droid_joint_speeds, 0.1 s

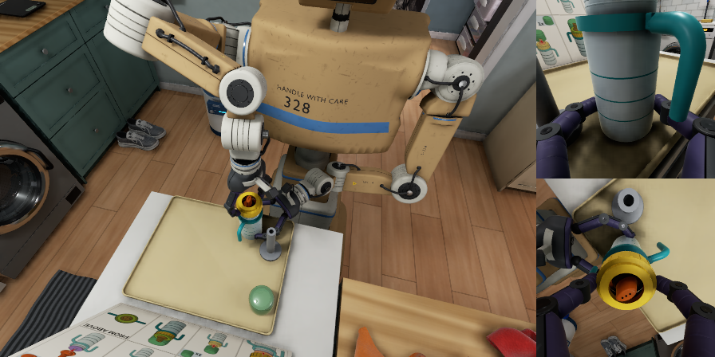R joints 127 12 -113 110 -64 27 -138, 348 -127 151, -1 0 -100, 82 -57 0, 55, tips 0 -35 146, 0 36 146. L joints 23 6 -95 94 48 -21 106, 346 -124 31, 73 -67 -13, -68 -74 0, 52, tips 0 35 146, 0 -34 146. Torso joints 445. Base. Camera 686 -4 722, -59 -13 -80, -24 97 1

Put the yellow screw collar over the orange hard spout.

[-0.08, 0.02, -0.02, 0.05, 0.04, -0.13, 0.03, 0.68, 0.000, 0.000, 0.000, 0.000, 0.000, 0.000, 0.00, 0.00, 0.00, 0.00, 0.00, 0.00, 0.00, 0.70, 0.000, 0.000, 0.000, 0.000, 0.000, 0.000, 0.000, 0.000, 0.000, 0.00]
